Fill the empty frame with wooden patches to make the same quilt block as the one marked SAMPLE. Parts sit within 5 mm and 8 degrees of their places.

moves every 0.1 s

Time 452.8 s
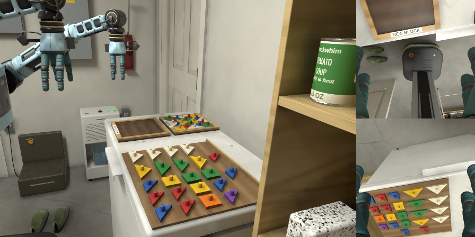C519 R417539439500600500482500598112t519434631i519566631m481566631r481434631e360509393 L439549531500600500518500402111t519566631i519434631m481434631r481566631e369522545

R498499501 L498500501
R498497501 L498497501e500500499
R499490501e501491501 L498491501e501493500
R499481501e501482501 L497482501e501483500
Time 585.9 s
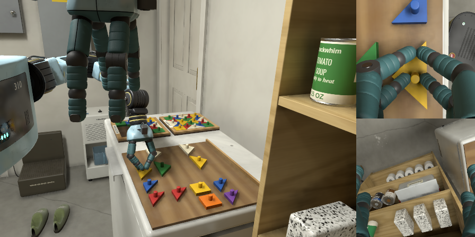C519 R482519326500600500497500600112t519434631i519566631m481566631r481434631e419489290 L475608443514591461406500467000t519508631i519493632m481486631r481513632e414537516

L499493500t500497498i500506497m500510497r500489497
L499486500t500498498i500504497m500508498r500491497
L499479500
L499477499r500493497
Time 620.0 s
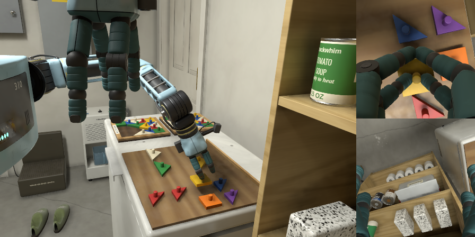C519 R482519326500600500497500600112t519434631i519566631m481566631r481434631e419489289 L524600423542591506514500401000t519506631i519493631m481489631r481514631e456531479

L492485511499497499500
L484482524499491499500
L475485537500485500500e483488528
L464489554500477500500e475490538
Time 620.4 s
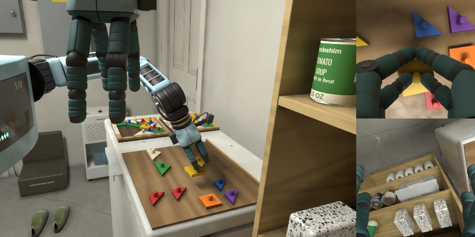C519 R482519326500600500497500600112t519434631i519566631m481566631r481434631e419489289 L518595431542590510524500403000t519506630i519493631m481489631r481514631e453529485

L456493566500472501500e468493544
L450496574500469501500e461498548
L448498577500468501500e455502548
L447499578501467501500
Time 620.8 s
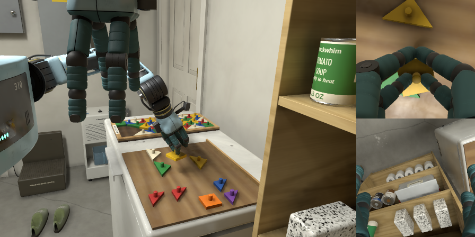C519 R482519326500600500497500600112t519434631i519566631m481566631r481434631e419489289 L502594454536591522554499416000t519506630i519493631m481489631r481514631e440527500

L446500578501466501500
L446500577501466501500
L446501577501466501500
L445501577501467501500
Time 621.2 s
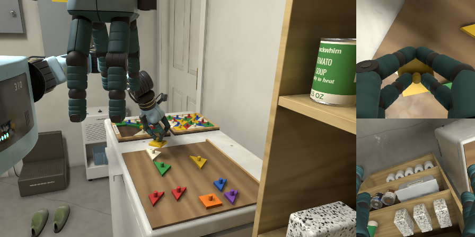C519 R482519326500600500497500600112t519434631i519566631m481566631r481434631e419489289 L485594478526591533581499441000t519506630i519493631m481489631r481514631e420532513

L445501577501467501500
L445500576501466501500
L445501576500466501500
L445504576501466501500e431527501
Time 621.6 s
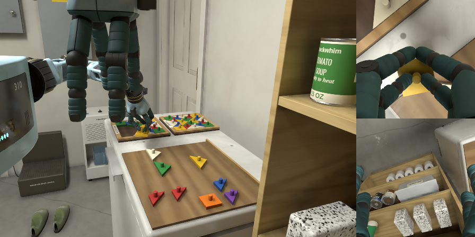C519 R482519326500600500497500600112t519434631i519566631m481566631r481434631e419489290 L467594502512591540596498474000t519506630i519493631m481489631r481514631e396541518

L445508574501467501500e436526495
L450512567501470501500e448523491
L456514557501474501500e459518490
L467514543501480501500
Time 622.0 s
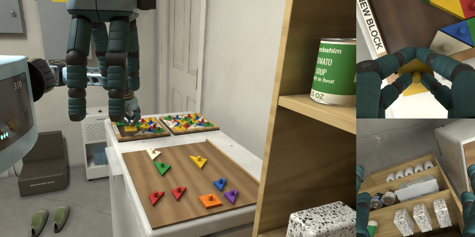C519 R482519327500600500497500600112t519434631i519566631m481566631r481434631e419489290 L451597523499591541600499505000t519506630i519493631m481489631r481514631e378548516

L477512529501486501500i500502498
L486508516
L493504508
Li500503499
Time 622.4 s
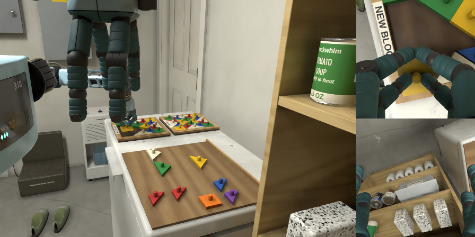C519 R482519327500600500497500600112t519434631i519566631m481566631r481434631e419489289 L446600528494591542599499514000t519506630i519493630m481489631r481514631e373550514

hold
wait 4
L499499498
hold
hold
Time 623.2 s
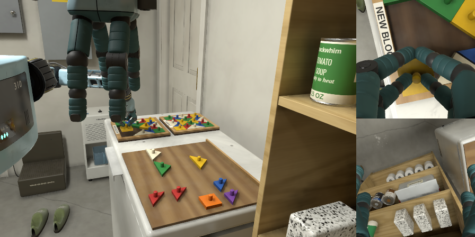C519 R482519327500600500497500600112t519434631i519566631m481566631r481434631e419489289 L446600528494591542599500514000t519506630i519493630m481489631r481514631e373550514

hold
L499504499
L499509500
L499513500
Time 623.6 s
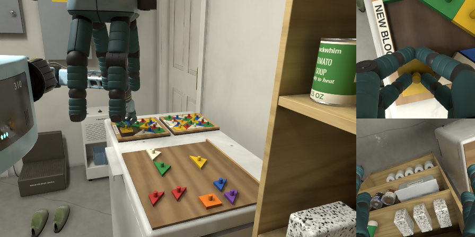C519 R482519327500600500497500600112t519434631i519566631m481566631r481434631e419489289 L446602528494591542599500514000t519506630i519493630m481489631r481514631e373550514

L499514500
L499513499
L499511499
L499508497
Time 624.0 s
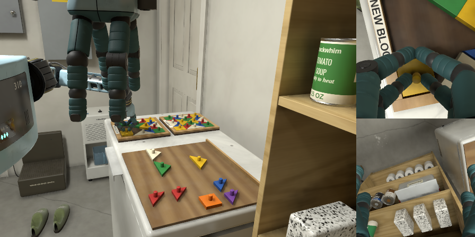C519 R482519327500600500497500600112t519434631i519566631m481566631r481434631e419489289 L446606528494591542599500515000t519506630i519493630m481489631r481514631e373549514

L499506494
L499504494
L499502495
L499501497
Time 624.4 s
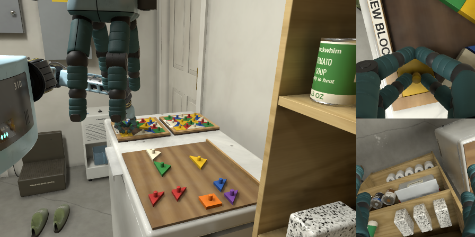C519 R482519327500600500497500600112t519434631i519566631m481566631r481434631e419489289 L446608527494591542599500514000t519506630i519493630m481489631r481514631e374549515

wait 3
Lt500502500i500500499m500502499r500497499
Lt500508501i500493501m500496500r500502500
Lt500512501i500488501m500492500r500506500
Lt500511501m500491500r500506500
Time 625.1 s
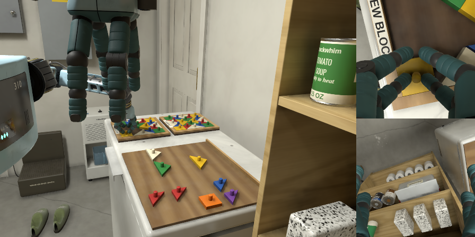C519 R482519327500600500497500600112t519434631i519566631m481566631r481434631e419489289 L446608526494591542599500514005t519511631i519490630m481487631r481515631e374549515

Lm500494500
Lr500502500
hold
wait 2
L499497499
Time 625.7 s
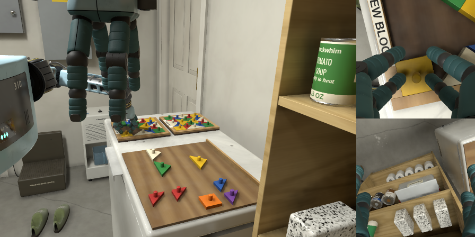C519 R482519327500600500497500600112t519434631i519566631m481566631r481434631e419489289 L446608526494591542599500514022t519520632i519481631m481480631r481520631e374549515

L499492499
L500486499e499502500
L501479496500501500500e502502500
L504474490500502501500e506501502
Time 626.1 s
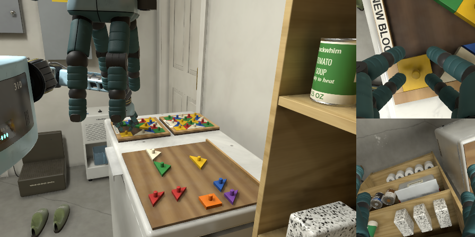C519 R482519327500600500497500600112t519434631i519566631m481566631r481434631e419489290 L446605526494591542599500514022t519520632i519481631m481480631r481520631e374549514

L511472477500504500500e515497504
L518474463500507500500e526492507
L527478447500510500500e542485509
L533484434500513500500e556478509
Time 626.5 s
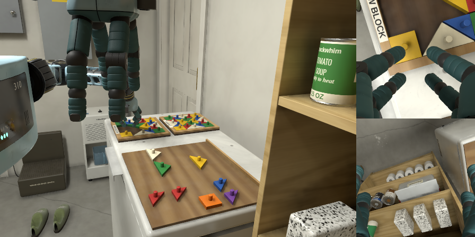C519 R482519327500600500497500600112t519434631i519566631m481566631r481434631e419489290 L453596514498591542600500506022t519520632i519481631m481480631r481520631e381547517

L536490426500514500500
L537495423500515500500
L537498421499516500500
L538499421499516500500
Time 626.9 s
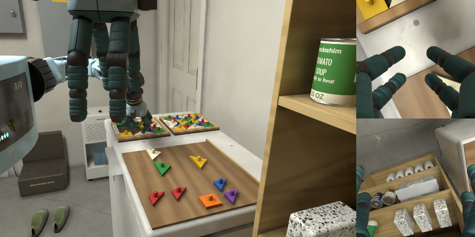C519 R482519327500600500497500600112t519434631i519566631m481566631r481434631e419489290 L465594493504590543600500491022t519520632i519481631m481480631r481520631e404538518

L538500420499516500500e583468468
L538500420499515500500e580470458
L538500420499515500500
L538500420499516500500
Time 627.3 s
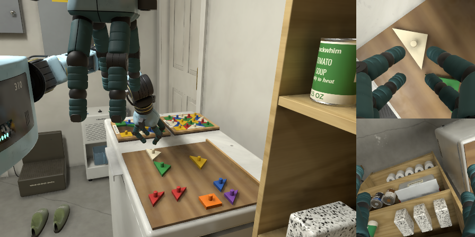C519 R482519326500600500497500600112t519434631i519566631m481566631r481434631e419489290 L479594469510590542597501475022t519520632i519481631m481480631r481520631e431528507

L538500419498516500500
L538501419498516500500
L539504419498516499500
L538507420498516499500
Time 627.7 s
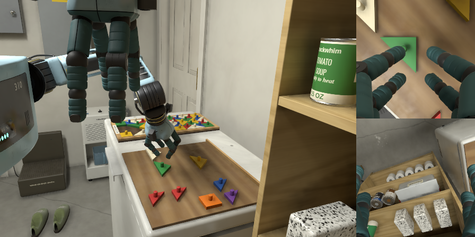C519 R482519326500600500497500600112t519434631i519566631m481566631r481434631e419489290 L495594441517590539590501457022t519520632i519481631m481480631r481520631e450525488

L534511428499514499500
L529513438499512499500
L521514454499510499500
L515512469
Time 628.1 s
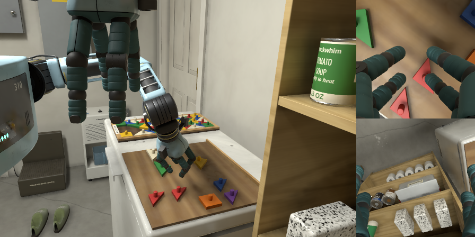C519 R482519326500600500497500600112t519434631i519566631m481566631r481434631e419489289 L504598422522590536584502446022t519520632i519481631m481480631r481520631e459528470

L508509483498504499500
hold
L501502498499501499500
hold
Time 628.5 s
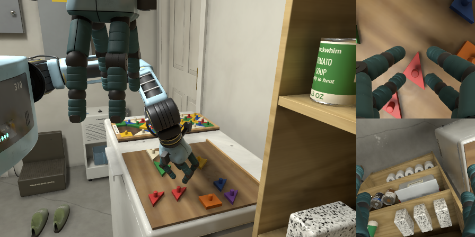C519 R482519326500600500497500600112t519434631i519566631m481566631r481434631e419489289 L506600419524591535583500444022t519520632i519481631m481480631r481520631e461530466

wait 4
L499500502
hold
hold
hold
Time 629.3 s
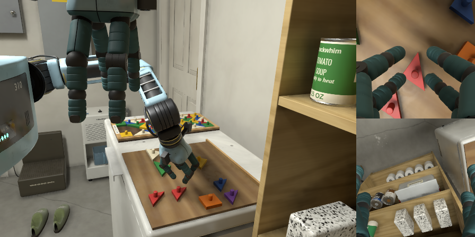C519 R482519326500600500497500600112t519434631i519566631m481566631r481434631e419489289 L506600419524591535583500444022t519520632i519481631m481480631r481520631e461530466

L498508501e501502497
L498516501e501504497
L498521501
L498521501
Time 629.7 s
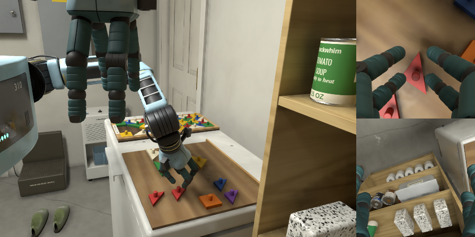C519 R482519326500600500497500600112t519434631i519566631m481566631r481434631e419489289 L506605419524591535583500444022t519520632i519481631m481480631r481520631e461531466

L498515500
hold
L499503501
Lt500494500i500505500m500506500r500495500
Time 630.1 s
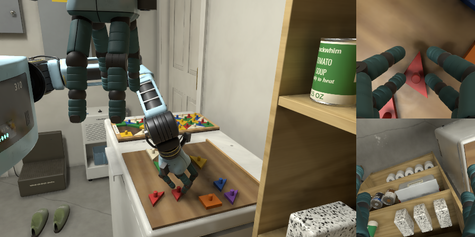C519 R482519326500600500497500600112t519434631i519566631m481566631r481434631e419489289 L506608419524591535583500444022t519520632i519481631m481480631r481520631e461533465

hold
L499499501t500494500i500506500m500506500r500495500
Lt500494500i500506500m500506500r500495500
Lt500494500i500506500m500506500r500495500
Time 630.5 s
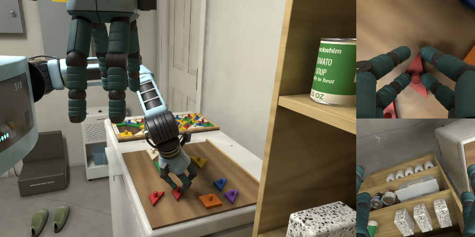C519 R482519326500600500497500600112t519434631i519566631m481566631r481434631e419489289 L506608419524591535583500444007t519511632i519488631m481487632r481514631e461533465

Lt500494500i500506500m500506500r500495500
Lt500494500i500506500m500501500r500500499
Lt500495499i500506500m500500499r500500499
L499499501t500497498i500504498m500508497r500493497
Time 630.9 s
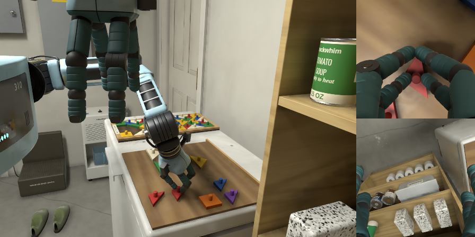C519 R482519326500600500497500600112t519434631i519566631m481566631r481434631e419489289 L506608419524591535583500444000t519506632i519492632m481488632r481514631e461533465

L499493501i500504497r500492498
L499486501r500492498
L499479501
L499477501
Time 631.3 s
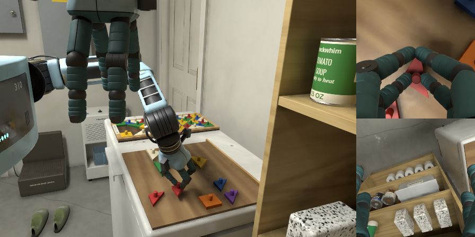C519 R482519326500600500497500600112t519434631i519566631m481566631r481434631e419489289 L506603419524591535583500444000t519506631i519493630m481489632r481513632e461531466

L499482500
hold
hold
hold
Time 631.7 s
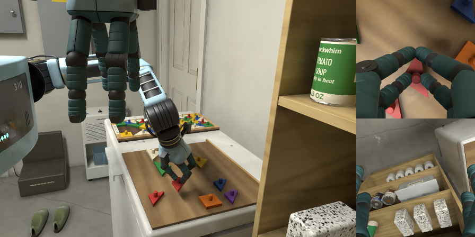C519 R482519326500600500497500600112t519434631i519566631m481566631r481434631e419489289 L506600419524591535583500444000t519506631i519493630m481489632r481513632e460529466

hold
L497492505
L495485511
L490482525
L484485540
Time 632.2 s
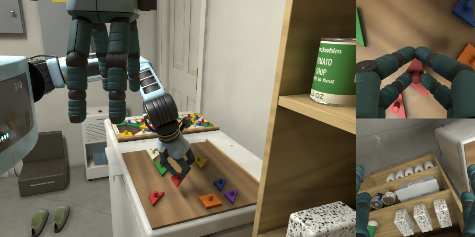C519 R482519326500600500497500600112t519434631i519566631m481566631r481434631e419489289 L505597422524591535582500443000t519506631i519493630m481489632r481513632e459527470

L478489558
L472493571
L469495580
L467498583
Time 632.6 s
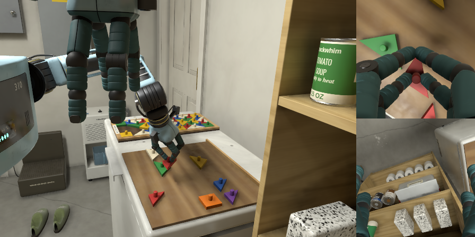C519 R482519326500600500497500600112t519434631i519566631m481566631r481434631e419489289 L498594438525591534582499443000t519506631i519493630m481489632r481513632e449525489

L466499583e439506567
L466500583501500501500
L466500582
L466501582
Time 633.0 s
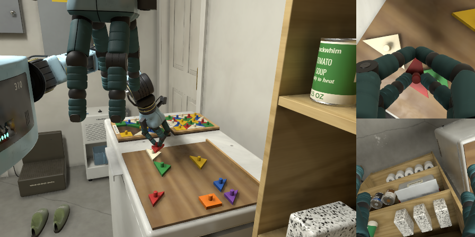C519 R482519326500600500497500600112t519434631i519566631m481566631r481434631e419489289 L486593468525591534582499443000t519506631i519493630m481489632r481513632e427529509

L466501583
L466501583500500500500
L466501583
L466501583501500500500e416539501
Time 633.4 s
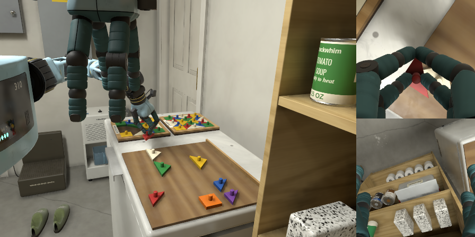C519 R482519327500600500497500600112t519434631i519566631m481566631r481434631e419489289 L475594494525591533582498443000t519506631i519493630m481489632r481513632e397540518

L466504584e424536492
L467508582e434530487
L470512575i500503499e448524485
L473514565
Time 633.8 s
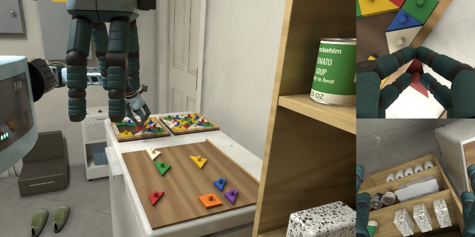C519 R482519327500600500497500600112t519434631i519566631m481566631r481434631e419489290 L464596520525591533582499442000t519506631i519493630m481489632r481513632e375551515

L479514549
L485512534
L491508519
hold
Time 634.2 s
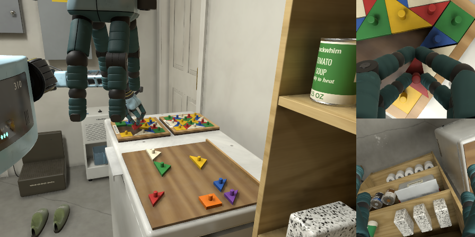C519 R482519327500600500497500600112t519434631i519566631m481566631r481434631e419489290 L458599532525591534582499443000t519506631i519493631m481489632r481513632e368553512

hold
hold
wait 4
L499499498
hold
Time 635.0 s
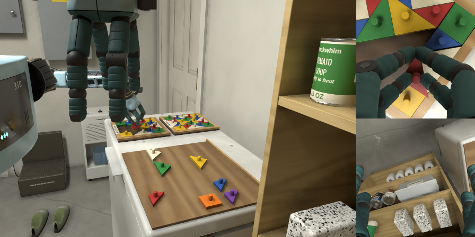C519 R482519327500600500497500600112t519434631i519566631m481566631r481434631e419489290 L458600533524591534582500443000t519506631i519493631m481489632r481513632e368553511

hold
hold
L498504500500501500500
L498509500
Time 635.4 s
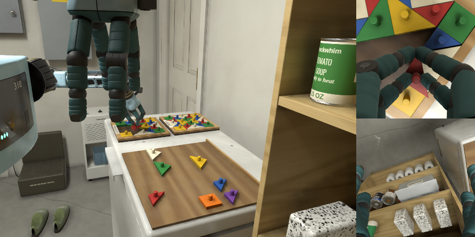C519 R482519327500600500497500600112t519434631i519566631m481566631r481434631e419489290 L458601533525591534582500442000t519506631i519493631m481489632r481513632e368553511

L498512500
L498513499
L498512499e500504499
L499510499
